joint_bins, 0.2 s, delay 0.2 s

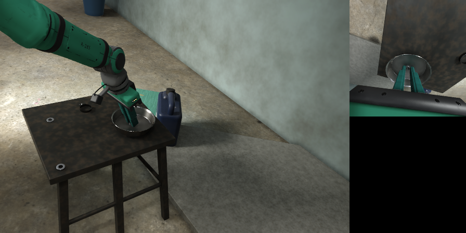R joints -131 -46 103 27 47 -36 21, 672 -391 461, 32 -19 -93, 53 85 0, 16. Camera -79 -600 1054, 81 7 -58, 19 -97 15

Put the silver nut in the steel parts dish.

128 128 128 127 128 128 128 24
